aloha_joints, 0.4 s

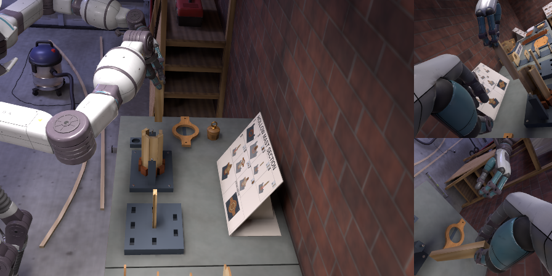R joints 109 23 -78 101 86 -61 -24, 674 172 382, 40 3 -92, -9 100 -1, 7, tips 21 43 153, 30 70 155, 6 71 154. L joints 100 88 -87 104 149 -43 -69, 629 418 302, 28 -41 -87, -49 72 -50, 26, tips 21 -35 153, 30 -81 154, 5 -81 155. Torso joints 520. Base. Camera 821 -1391 1273, 3 81 -59, 100 2 8
[1.750, 1.533, -1.519, 1.808, 2.592, -0.755, -1.210, 0.22, 0.021, -0.035, 0.153, 0.030, -0.081, 0.154, 0.005, -0.081, 0.155, 1.905, 0.399, -1.353, 1.755, 1.496, -1.061, -0.410, 0.06, 0.021, 0.043, 0.153, 0.030, 0.070, 0.155, 0.006, 0.071, 0.154, 0.520, 0.000, 0.000, 0.000]

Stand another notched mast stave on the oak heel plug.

[1.748, 1.533, -1.520, 1.807, 2.595, -0.755, -1.215, 0.22, 0.021, -0.035, 0.153, 0.030, -0.082, 0.154, 0.005, -0.081, 0.155, 1.792, 0.447, -1.415, 1.827, 1.387, -0.970, -0.413, 0.00, 0.026, 0.067, 0.144, 0.029, 0.053, 0.148, 0.007, 0.064, 0.151, 0.521, 0.000, 0.000, 0.000]
